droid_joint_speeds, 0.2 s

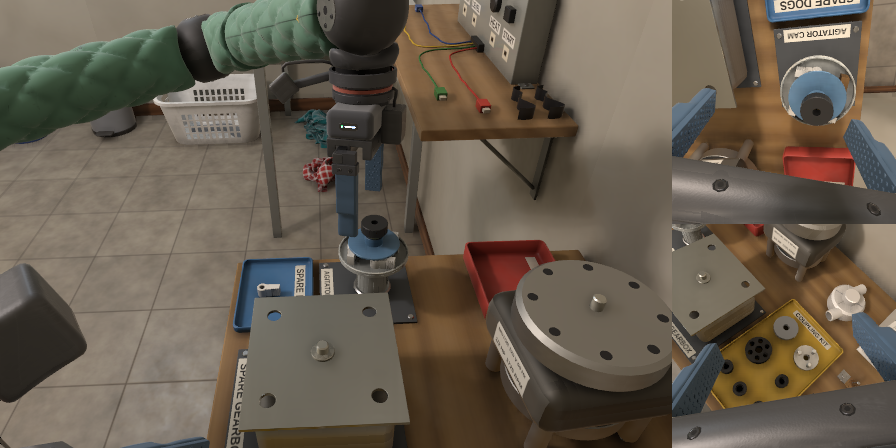R joints 52 30 -13 131 66 -106 173, 662 -169 252, 58 51 -64, 81 -49 34, 110. L joints 89 48 -70 108 -80 101 -135, 729 196 171, 0 -16 -99, 29 95 -15, 110. Torso joints 466. Camera 701 -277 502, 0 79 -61, 100 -1 -2

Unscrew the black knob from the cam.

[-0.02, 0.00, 0.00, 0.01, -0.01, 0.01, -0.01, 0.00, 0.20, -0.03, -0.27, -0.05, -0.02, 0.03, -0.24, 0.00, 0.010]
